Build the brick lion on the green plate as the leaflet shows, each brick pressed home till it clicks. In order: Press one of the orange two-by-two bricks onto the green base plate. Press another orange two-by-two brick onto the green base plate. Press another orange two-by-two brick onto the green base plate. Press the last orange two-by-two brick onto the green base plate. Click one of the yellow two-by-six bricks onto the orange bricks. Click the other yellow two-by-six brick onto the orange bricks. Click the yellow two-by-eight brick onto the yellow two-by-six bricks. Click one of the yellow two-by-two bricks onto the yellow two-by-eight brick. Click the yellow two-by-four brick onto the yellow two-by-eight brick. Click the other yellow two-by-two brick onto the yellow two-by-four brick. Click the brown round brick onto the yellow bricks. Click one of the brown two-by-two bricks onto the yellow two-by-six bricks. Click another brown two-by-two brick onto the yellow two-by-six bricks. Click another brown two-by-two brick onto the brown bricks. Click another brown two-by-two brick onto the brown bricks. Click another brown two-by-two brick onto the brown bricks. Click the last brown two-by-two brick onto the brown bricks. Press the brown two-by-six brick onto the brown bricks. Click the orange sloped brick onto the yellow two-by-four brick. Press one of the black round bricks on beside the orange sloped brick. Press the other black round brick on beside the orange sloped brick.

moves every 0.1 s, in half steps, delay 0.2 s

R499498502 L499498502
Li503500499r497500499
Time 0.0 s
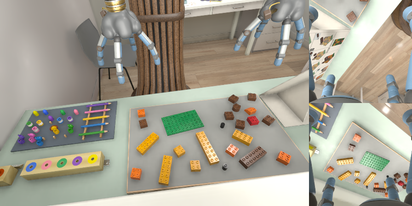C544 R467579391500600500599500489195t500390679i609500679m500609679r391500679e388516458 L602583406500600500401500511195t500610679i610500679m500390679r390500679e507519449

Li513500495r487500495
Li523500489r477500489
Li529500483r471500483
Li523500484r477500484
Li515500489r486500489
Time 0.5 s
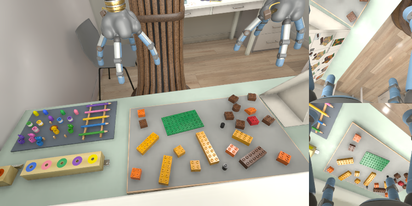C544 R467579391500600500599500489195t500390679i609500679m500609679r391500679e388516458 L602583406500600500401500511195t500610679i626500672m500390679r374500672e507519449

Li508500494r492500494
hold
Lt500499500m500501500
L488506505500498500500t500494500m500506500
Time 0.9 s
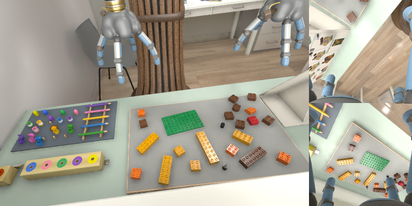C544 R467579391500600500599500489195t500390679i609500679m500609679r391500679e388516458 L602583406500600500401500511195t500610679i646500657m500390679r354500657e507519449

L471514508500494500500t500489500m500512500
L448524510500486500500t500489500m500512500
L429534514500474500500t500491500m500511500
L418540518500466500500t500494500m500511500
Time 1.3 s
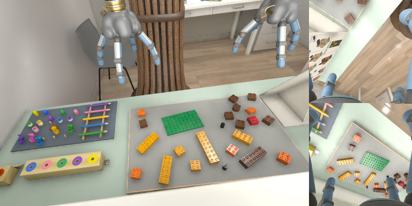C544 R467579391500600500599500489195t500390679i609500679m500609679r391500679e388516458 L598585407500600500400500507182t500601679i645500659m500399679r355500658e505518451

L417542520500464500500t500495500m500511500
L418542518500464500500t500495500m500511500
L419540516500464500500t500493500m500511500
L419540516502466501500t500492500m500511500
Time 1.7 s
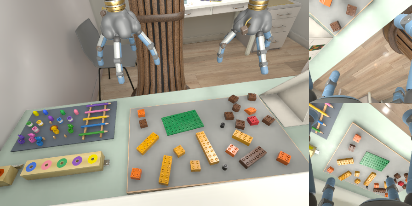C544 R467579391500600500599500489195t500390679i609500679m500609679r391500679e388516458 L580595410500600500402500482161t500593679i645500659m500412679r355500659e490513456

L418542518502466501500t500492500m500512500
L418542518500464500500t500492500m500512500
L419540516500466500500t500492500m500512500
L429534514500474500500t500492500m500512500
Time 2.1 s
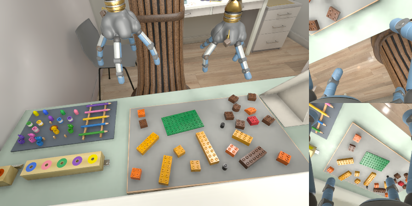C544 R467579391500600500599500489195t500390679i609500679m500609679r391500679e388516458 L560605414500600500412500452135t500582679i645500659m500427679r355500659e474501462

L446528511500486500500t500492500m500512500
L467518508500494500500t500492500m500512500
Lt500490500m500512500
Lt500489500m500513500
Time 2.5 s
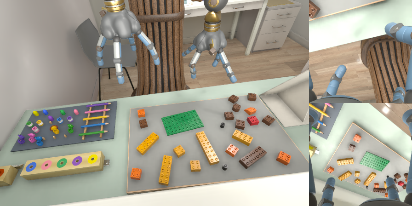C544 R467579391500600500599500489195t500390679i609500679m500609679r391500679e388516458 L548611416500600500419500441114t500573679i645500659m500440679r355500659e468496465

Lt500488500m500513500
Lt500488500m500513500
Lt500487500m500507500
Lt500487500m500506500
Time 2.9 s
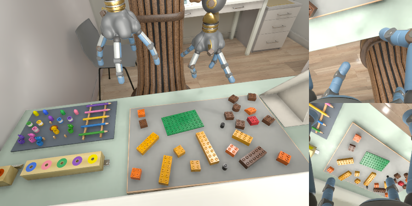C544 R467579391500600500599500489195t500390679i609500679m500609679r391500679e388516458 L547612416500600500419500441086t500560679i645500659m500454679r355500659e467495465

L503498504t500487500m500504500
Lt500487500
Lt500496498i500500499m500508497r500500499
Lt500489495i497500502m500519492r503500502
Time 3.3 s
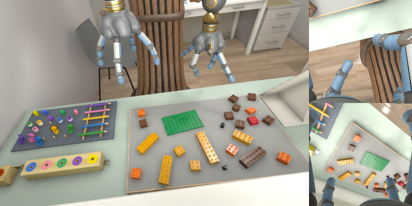C544 R467579391500600500599500489195t500390679i609500679m500609679r391500679e388516458 L547611416500600500419500441062t500544679i645500659m500462679r355500659e467495465

Lt500497499i501500499m500503499r499500499
Lt500491498i502500499m500507497r499500499 B501500499
Lt500489497i499500500m500510496r501500500 B504500491
Lt500502502i505500496m500491503r495500496 B509499477
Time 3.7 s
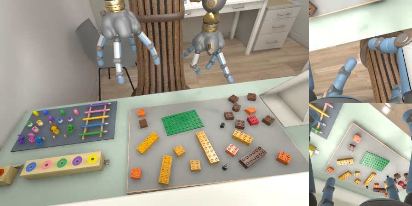C544 R467579391500600500599500489195t500390679i609500679m500609679r391500679e388516458 L547611416500600500419500441042t500535677i640500663m500473675r360500663e467495465

Lr492500493 B515498462
Lt500509504 B521497450
Lm500494502r495500496 B526496440
Li501500499 B529495432
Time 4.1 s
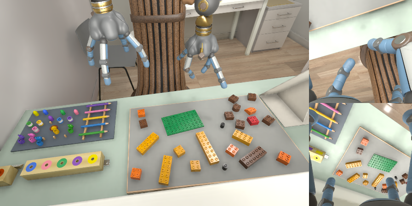C544 R451579388500600500598500479195t500390679i609500679m500609679r391500679e379516463 L533611406500600500413500450051t500535679i645500658m500465678r355500659e459495462

B530495428
B529495429
Lr499500499 B527495433
B524496439
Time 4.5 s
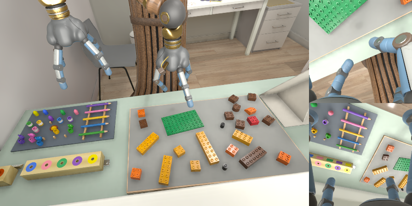C544 R420579387500600500592500461195t500390679i609500679m500609679r391500679e366516473 L505612389500600500406500467054t500537679i646500658m500463679r355500658e445495459

B521497449
B516498462
B510499477
B503500491
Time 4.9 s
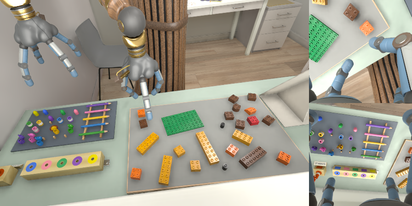C544 R393579393500600500584499446195t500390679i609500679m500609679r391500679e353516488 L476611380501600500401500484054t500537679i646500657m500463679r354500657e428495459

hold
hold
hold
hold
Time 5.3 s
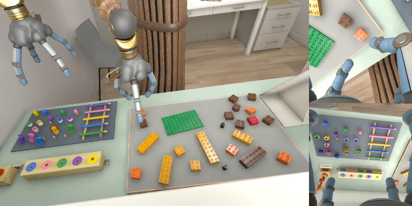C544 R390579394500600500583500444195t500390679i609500679m500609679r391500679e351516491 L473611379500600500401500486054t500537679i646500657m500463679r354500657e424495459

L500504498
R502500500 L498516498
R504498502 L498532498
L498556500
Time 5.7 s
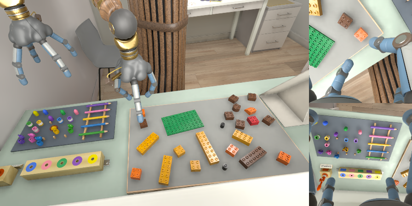C544 R389579394500600500583500444195t500390679i609500679m500609679r391500679e351516491 L472613378500600500401500486054t500537679i646500657m500463679r354500657e425496459

L502572500
L502564500
L502544500
L500520500
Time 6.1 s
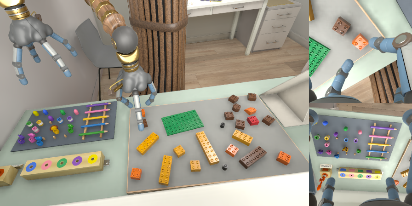C544 R389579394500600500583500444195t500390679i609500679m500609679r391500679e351516491 L471626378500600500401500486054t500537679i646500657m500463679r354500657e429502456

L502506502
hold
hold
L502512502t500497500m500503500
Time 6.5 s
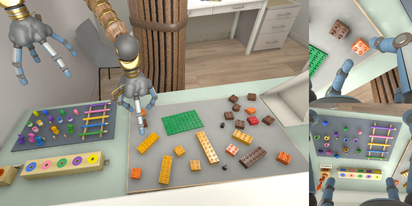C544 R389579394500600500583500444195t500390679i609500679m500609679r391500679e351516491 L471629378500600500401500486054t500537679i646500657m500463679r354500657e430503456

L502526504t500495500m500505500
L504530504t500495500
L504524502t500495500m500505500
L502516500t500495500m500505500
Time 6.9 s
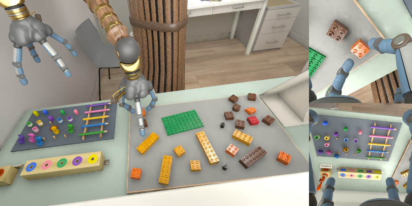C544 R389579394500600500583500444195t500390679i609500679m500609679r391500679e351516491 L471633378500600500401500486047t500533679i646500657m500466679r354500657e431504456

L502506500t500495500m500505500
Lt500495500m500505500
L502500502t500495500m500505500
Lt500495500m500505500
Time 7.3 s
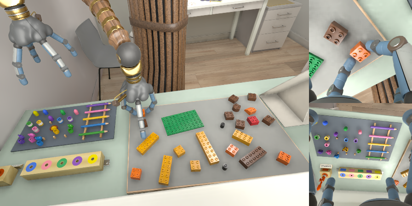C544 R389579394500600500583500444195t500390679i609500679m500609679r391500679e351516491 L472636378500600500401500486036t500527679i646500657m500472679r354500657e433506455

L502496500t500494500m500505500
L506480498t500498499m500502499
L516464497500498500500t500490494i496500503m500516491r504500503
L544462490500496500500t500481488i493500506m500530481r507500506
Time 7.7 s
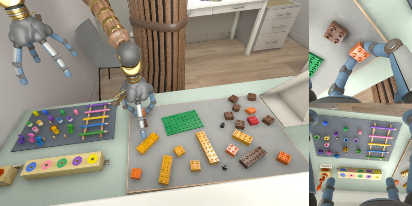C544 R389579394500600500583500444195t500390679i609500679m500609679r391500679e351516491 L472636378500600500401500486028t500523680i646500657m500475680r354500657e433506455

L573470483500494500500t500474483i492500506m500538474r508500506
L595484476500492500500i492500506m500536475r508500506e529530461
L601496474500492500500i492500506r508500506e538538455
L603506474500492500500i492500505r508500505e544540450
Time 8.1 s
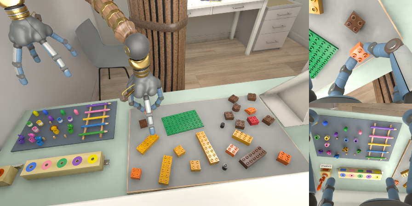C544 R389579394500600500583500444195t500390679i609500679m500609679r391500679e351516491 L485628375501600499402500482025t500521678i638500664m500477678r362500664e434508451

L595512478500492500500t500476485i492500505r508500505e546538452
L570518485i492500505r508500505
L542520492i492500505r508500505
L518512497i492500505r508500505
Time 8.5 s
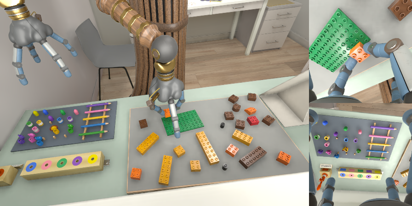C544 R389579394500600500583500444195t500390679i609500679m500609679r391500679e351516491 L504630370501600500403501477025t500521678i629500669m500477678r370500669e441514443

Li491500504r509500504
L500500500i492500504r508500504
hold
hold
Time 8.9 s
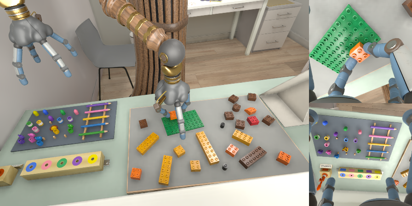C544 R389579394500600500583500444195t500390679i609500679m500609679r391500679e351516491 L507633369500600500403500477025t500521678i619500675m500477678r380500675e445517440

L498502502500498500500
L496506500
L496506500
L500504502
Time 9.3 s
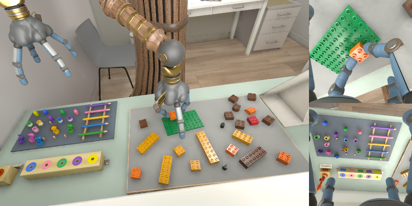C544 R389579394500600500583500444195t500390679i609500679m500609679r391500679e351516491 L506633369501600500403501476025t500521678i616500677m500477678r384500677e445517440

L504502506
hold
hold
L498500498
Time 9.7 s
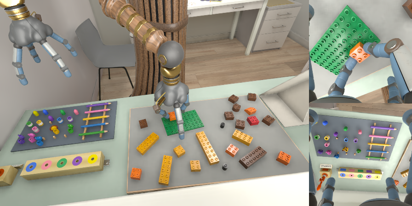C544 R389579394500600500583500444195t500390679i609500679m500609679r391500679e351516491 L506634370501600500403501476025t500521678i616500677m500477678r384500677e445517440

L498502500
L502506502
L502512504
L502518502
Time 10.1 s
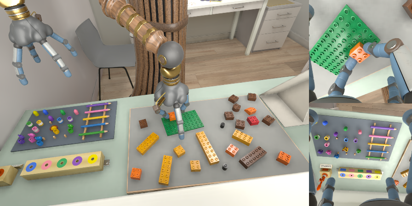C544 R389579394500600500583500444195t500390679i609500679m500609679r391500679e351516491 L506634369501600500403501476025t500521678i616500677m500477678r384500677e445517440

L502516502
hold
hold
L502508502t500487493m500520490
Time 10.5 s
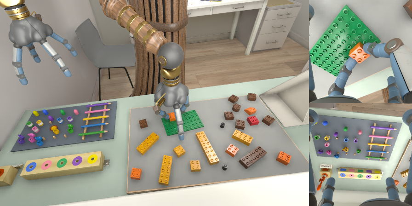C544 R389579394500600500583500444195t500390679i609500679m500609679r391500679e351516491 L506635369500600499403500476024t500521677i616500677m500477678r384500677e446517440

L502504502t500499500m500501500
L502502502t500501500m500499500
Lt500501500m500499500
L504502504t500502499m500499499
L504496502t500503500m500498500
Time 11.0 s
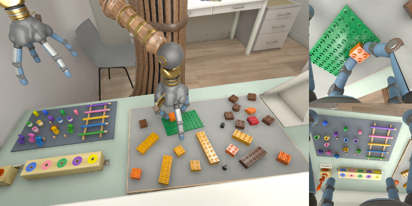C544 R389579394500600500583500444195t500390679i609500679m500609679r391500679e351516491 L506635369501600500403500476028t500522678i616500677m500475678r384500677e446517440

L504480500t500511500i512500494m500491500r488500494
L508464496t500513501i519500489m500488501r483500491
L525458481500496502500t500510501i520500488m500491501r483500490
L545462464500490502500i516500489r484500489
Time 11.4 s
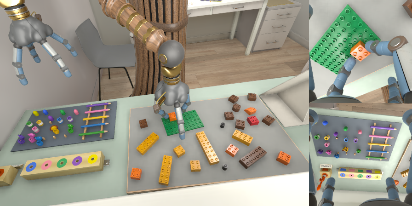C544 R389579394500600500583500444195t500390679i609500679m500609679r391500679e351516491 L507632369501600500403501476039t500529678i621500675m500470678r379500674e445517440

L562476450500482500500i513500490r486500489
L574490439500476500500i509500493r489500491e545514428
L580498437500474500500i506500495
L580502439500476500500
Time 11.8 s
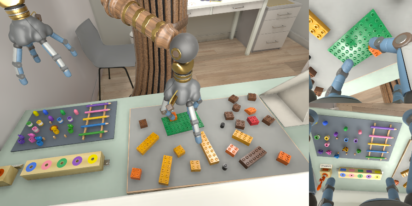C544 R389579394500600500583500444195t500390679i609500679m500609679r391500679e351516491 L517626360500600500406500467053t500537679i641500661m500464679r359500662e448517431

L578504437498476500500
L578504439498474500500r499500499
L576502437498474498500
L576502437498474498500
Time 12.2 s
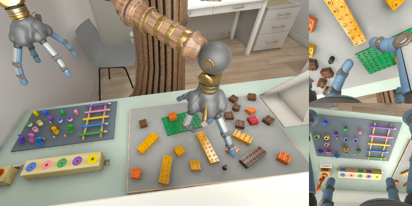C544 R389579394500600500583500444195t500390679i609500679m500609679r391500679e351516491 L536627344500600501415500447053t500537679i646500658m500464679r355500658e465519409

L576504437496476498500
L572504441496480500500
L554504454
L535504469498496498500
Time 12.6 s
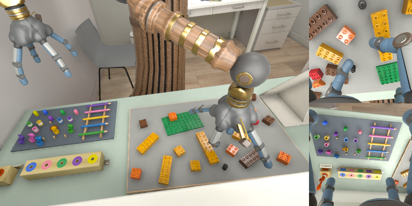C544 R389579394500600500583500444195t500390679i609500679m500609679r391500679e351516491 L553628331500600501426500433053t500537679i646500658m500464679r354500657e481517394

L515502485
hold
hold
hold
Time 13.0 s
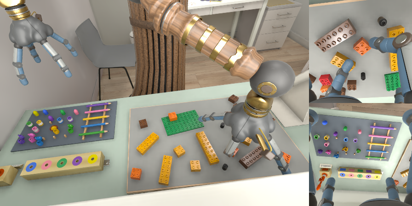C544 R390579394500600500583500444195t500390679i609500679m500609679r391500679e351516491 L558629326500600501427501431053t500537679i646500658m500464679r354500657e487517390

L500498502498500500500
hold
L498506502t500495500m500505500
L496520506
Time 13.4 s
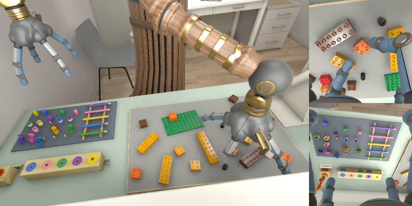C544 R389579394500600500583500444195t500390679i609500679m500609679r391500679e351516491 L558629326500600500427500431053t500537679i646500658m500464679r354500657e486517390

L496528506t500495500m500505500
L496528504t500495500m500506500
L496520502t500495500m500505500
L500508504t500495500m500506500
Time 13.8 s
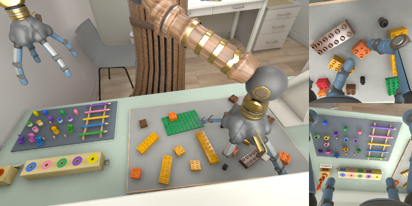C544 R389579394500600500583500444195t500390679i609500679m500609679r391500679e351516491 L557634327500600500427500431043t500531679i646500658m500468679r354500657e488518391

L500502504t500495500m500506500
Lt500495500m500506500
L500498502t500495500m500506500
L500496502t500499500m500503499
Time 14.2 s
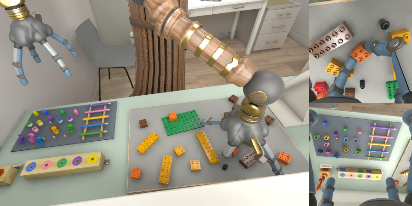C544 R389579394500600500583500444195t500390679i609500679m500609679r391500679e351516491 L557636327500600500427500431031t500525679i646500658m500475679r354500657e489519391

L498486504t500490494i497500503m500516491r503500503e492492494
L494470508t500480488i492500506m500530481r505500505
L483460521500508500500t500473482m500537473r508500506
L466462541500520500500t500474484i492500506m500536475r508500506
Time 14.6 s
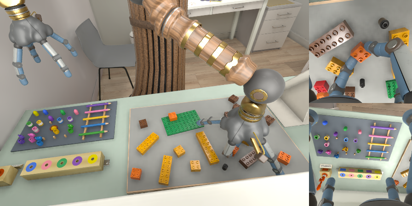C544 R390579393500600500583500444195t500390679i609500679m500609679r391500679e351516491 L557634327500600500427500431026t500523679i643500660m500478679r356500659e487518391

L450470558500528500500i492500506m500536475r508500506
L442482566500534500500i492500505r508500505
L443492570502536500500i492500505r508500505e443516572
L443496570502536500500i492500505r508500505
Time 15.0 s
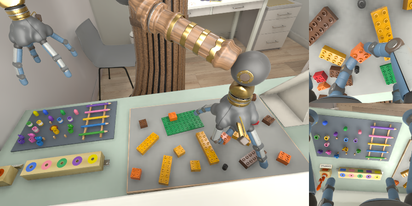C544 R389579394500600500583500444195t500390679i609500679m500609679r391500679e351516491 L547627338501600499415500447025t500522678i633500668m500478678r366500666e473521404

L441500570502534502500i492500505r508500505
L441506570502532502500i492500505r508500505
L452512560502526500500i491500504r508500504
L468518541i493500503r508500504
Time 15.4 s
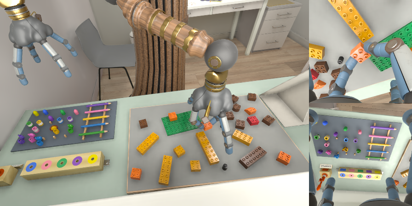C544 R389579394500600500583500444195t500390679i609500679m500609679r391500679e351516491 L534627353500600499405500470025t500522678i623500673m500478678r375500672e462524421

L483518523502504502500i494500502r507500503
hold
L500502502
hold
